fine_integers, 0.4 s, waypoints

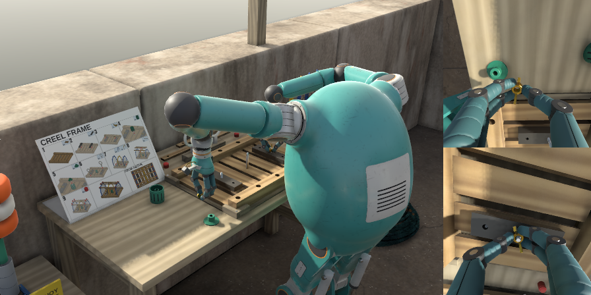R 425 -41 54, 0 0 -100, 86 51 0, 7, tips 0 -13 145, 12 9 146, -12 12 146. L 222 390 77, -1 0 -100, 98 19 -1, 8, tips 0 15 145, 12 -10 147, -12 -9 146. Base. Camera -1040 1063 955, 77 -46 -44, -51 -86 0
42543,-4137,5429,15470,27324,69,681,0,-1343,14499,1151,870,14612,-1152,1228,14593,22203,39035,7672,-19899,-24213,63,774,0,1525,14505,1152,-981,14657,-1151,-936,14632,0,0,0

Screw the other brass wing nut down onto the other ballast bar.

42490,-4234,5318,15428,27361,29,0,0,75,13881,1152,-231,14141,-1152,-113,14042,32676,26789,10935,-19915,-24235,86,0,0,9,13851,1151,221,14156,-1151,232,14138,1,-1,0
